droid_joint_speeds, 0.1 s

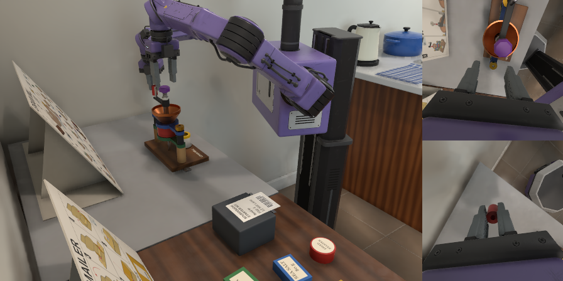R joints 122 59 62 95 -40 -118 3, 509 -362 151, -6 -16 -99, -93 37 0, 22. L joints 129 19 77 84 -15 -116 -145, 471 30 293, 1 0 -100, -91 -41 -1, 49. Torso joints 647. Base. Camera 489 1142 613, -13 -89 -44, -99 16 -2

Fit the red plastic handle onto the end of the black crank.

[0.43, -0.35, -0.09, -0.22, 0.64, -0.39, 0.26, 1.00, 0.09, 0.64, -0.10, 0.38, -0.03, -0.16, -0.16, 0.48, 0.001, 0.000, 0.000, 0.00]
